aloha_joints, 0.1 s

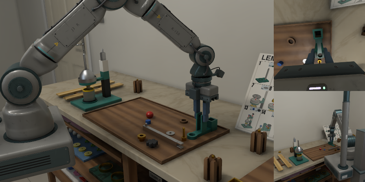R joints 7 45 -6 88 5 47 -29, 627 -106 74, 0 0 -100, 25 -97 0, 28. Torso joints 575. Camera 77 -929 486, 34 89 -30, 93 -37 -6
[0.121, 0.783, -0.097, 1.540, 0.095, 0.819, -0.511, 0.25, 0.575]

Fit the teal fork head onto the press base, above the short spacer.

[0.110, 0.745, -0.099, 1.552, 0.092, 0.844, -0.500, 0.17, 0.575]
